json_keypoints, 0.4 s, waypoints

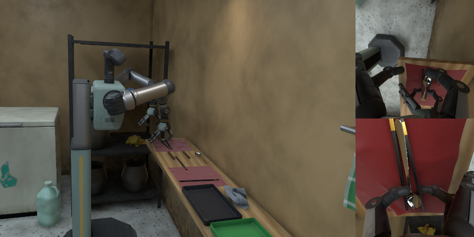R 458 133 19, 3 0 -100, -100 1 -3, 18, tips 0 -19 129, 23 101 131, 0 17 130, -23 102 129. L 403 295 95, 0 -1 -100, 100 1 0, 39, tips 0 29 129, 23 -102 129, 0 -28 130, -23 -102 130. Base. Camera -91 -1903 691, 29 93 -23, 96 -29 6
{"right": {"points": [454.7, 133.1, 138.9, 477.1, 132.4, 19.5, 439.4, 132.8, 18.3], "thumb": [0.0, -18.7, 128.8], "index": [23.0, 100.9, 130.7], "middle": [0.0, 16.7, 130.2], "ring": [-23.0, 102.0, 129.3]}, "left": {"points": [402.5, 295.4, 215.0, 432.6, 295.0, 95.1, 373.1, 294.2, 95.0], "thumb": [0.0, 29.3, 129.1], "index": [23.0, -102.4, 129.1], "middle": [0.0, -27.9, 130.5], "ring": [-23.0, -102.3, 129.5]}, "base": [0.0, 0.0, 0.000]}

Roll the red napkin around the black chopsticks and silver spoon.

{"right": {"points": [454.4, 132.9, 158.8, 476.9, 132.2, 39.4, 439.0, 132.6, 38.3], "thumb": [0.0, -19.4, 128.9], "index": [23.0, 102.5, 129.2], "middle": [0.0, 17.8, 130.2], "ring": [-23.0, 102.0, 129.2]}, "left": {"points": [402.5, 295.3, 215.1, 432.8, 295.0, 95.1, 372.9, 294.2, 95.0], "thumb": [0.0, 29.6, 129.2], "index": [23.0, -101.9, 129.7], "middle": [0.0, -28.0, 130.4], "ring": [-23.0, -102.2, 129.6]}, "base": [0.1, 0.0, 0.000]}
